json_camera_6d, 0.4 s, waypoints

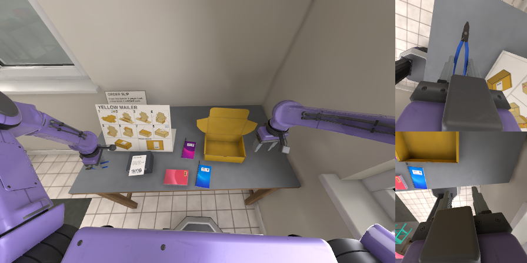R 283 70 582, -1 62 79, 99 -10 8, 50. L -514 173 695, -21 64 74, -17 -77 62, 34. Base. Camera 753, 0 -62 -78
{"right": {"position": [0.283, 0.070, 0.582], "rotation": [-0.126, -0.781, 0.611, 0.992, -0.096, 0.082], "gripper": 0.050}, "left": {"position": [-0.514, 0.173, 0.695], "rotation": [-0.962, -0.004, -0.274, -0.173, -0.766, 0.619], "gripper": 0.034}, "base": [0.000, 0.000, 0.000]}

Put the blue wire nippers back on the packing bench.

{"right": {"position": [0.283, 0.070, 0.582], "rotation": [-0.126, -0.781, 0.612, 0.992, -0.096, 0.082], "gripper": 0.050}, "left": {"position": [-0.524, 0.225, 0.753], "rotation": [-0.938, -0.162, -0.306, -0.068, -0.780, 0.622], "gripper": 0.025}, "base": [0.000, 0.000, 0.000]}
